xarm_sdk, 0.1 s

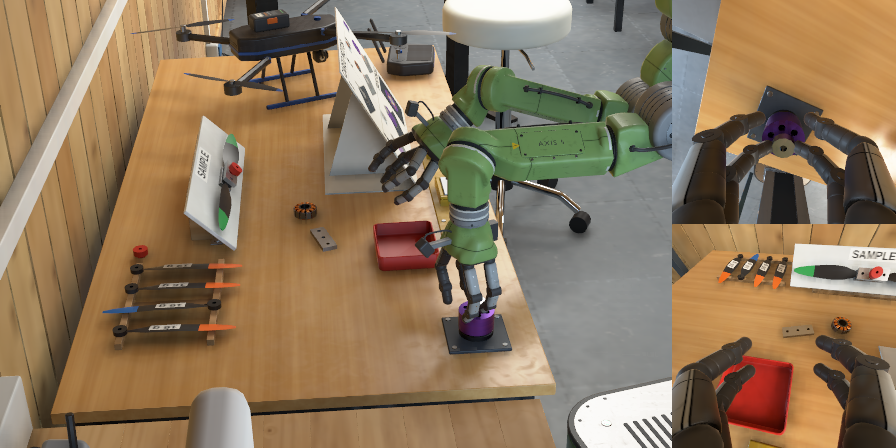R 578 -232 123, 79 -3 -62, -3 -100 0, 71, tips 18 -43 147, 18 43 147, -18 43 147, -18 -43 147. L 560 117 68, 0 0 -100, 16 -99 0, 42, tips 19 29 147, 18 -29 147, -18 -19 146, -18 18 146. Base. Camera 1106 1453 994, -22 -85 -48, -96 27 -4
right.set_servo_cartesian([577.6, -232.5, 122.5, -179.8, -51.9, -2.2])
right.set_gripper_position(475)
right.move_thumb(18.4, -43.1, 146.6)
right.move_index(18.4, 43.4, 146.9)
right.move_middle(-18.4, 43.4, 146.9)
right.move_ring(-18.4, -43.4, 146.9)
left.set_servo_cartesian([560.4, 117.2, 67.9, -179.9, -0.2, 9.1])
left.set_gripper_position(285)
left.move_thumb(18.7, 29.4, 146.8)
left.move_index(18.4, -28.9, 146.7)
left.move_middle(-18.4, -18.9, 145.7)
left.move_ring(-18.4, 18.2, 145.6)
base.move(0.0, 0.0, 0.0)

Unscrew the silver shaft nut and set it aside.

right.set_servo_cartesian([577.5, -232.4, 122.5, -179.8, -51.9, -2.1])
right.set_gripper_position(481)
right.move_thumb(18.4, -42.9, 146.9)
right.move_index(18.4, 43.8, 146.9)
right.move_middle(-18.4, 43.8, 146.9)
right.move_ring(-18.4, -43.7, 146.9)
left.set_servo_cartesian([560.7, 119.1, 68.2, -179.9, -0.2, 14.1])
left.set_gripper_position(284)
left.move_thumb(18.7, 29.3, 146.7)
left.move_index(18.4, -28.7, 146.8)
left.move_middle(-18.4, -7.3, 141.7)
left.move_ring(-18.4, 6.8, 141.7)
base.move(0.1, -0.2, 0.0)
